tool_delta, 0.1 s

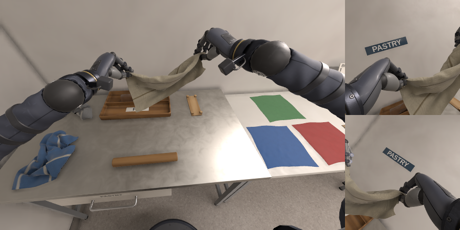R 90 186 472, -39 68 62, -37 -73 57, 0, tips 17 38 125, 21 52 126, 8 48 126, -13 47 122, -28 49 109. L -155 234 440, 42 63 65, 6 70 -72, 0, tips 13 -41 124, 22 -50 126, 4 -50 126, -12 -47 121, -28 -49 109. Base. Head -6 46. Camera 1481, 0 72 70, 100 0 0

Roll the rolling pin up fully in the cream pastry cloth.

R501497503501499501501t502531485i498482492m497491495r500500500l500500500 L497480480498492512501t505469485i497517492m501510495l500500500 B500500500 E500501
